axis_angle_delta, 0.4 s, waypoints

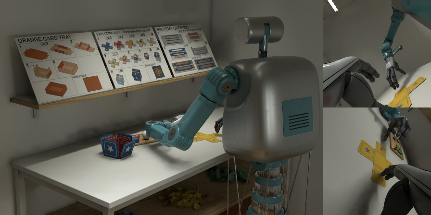R 419 -143 21, 13 -12 -98, 42 91 -6, 96, tips 15 -28 114, 21 121 114, 4 122 115. L 450 100 60, 0 -81 -59, 0 59 -81, 70, tips 15 -4 124, 21 -89 126, 4 -89 125. Base. Camera -1413 1514 740, 81 -54 -24, -55 -83 1

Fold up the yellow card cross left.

right position: -0.1 -0.1 -1.3; rotation: 0.14 -0.15 -0.98 1.0; thumb: -0.1 -0.1 0.0; middle: 0.0 0.0 0.0
left position: -0.1 -0.8 -1.2; rotation: 0.59 -0.45 -0.67 0.4; gripper: 7.0; thumb: 0.0 0.0 0.0; index: 0.0 0.0 0.0; middle: 0.0 0.0 0.0
base: 0.0 0.1 0.0
